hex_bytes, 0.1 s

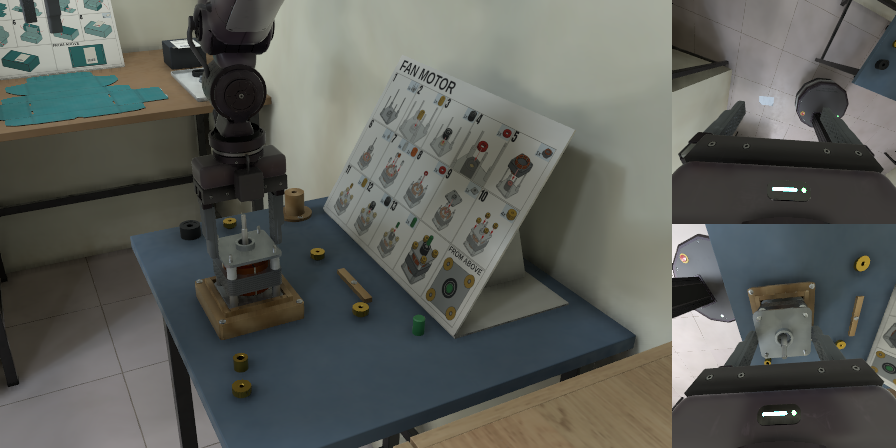R -121 441 811, 0 100 0, 90 0 43, 77. L -515 237 1243, 0 100 0, 66 0 -76, 110. Base. Camera 546, 0 46 89, 100 0 0

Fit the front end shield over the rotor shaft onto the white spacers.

8017FA8068008008002E2800800800800800800000800800800
